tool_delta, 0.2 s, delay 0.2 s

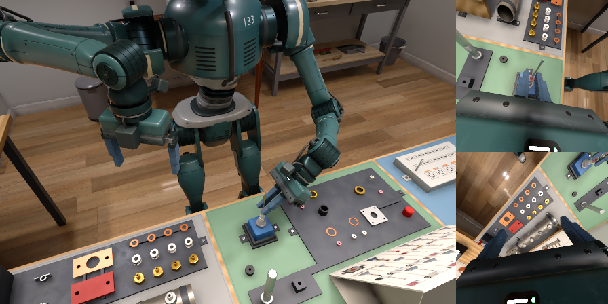R -165 397 398, -1 100 -1, 98 1 -18, 110. L 95 613 447, -66 71 -25, -35 1 94, 12. Base. Camera 1539, 0 68 74, 100 0 0

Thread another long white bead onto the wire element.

R500500500 L497500496500500500509 B500500500
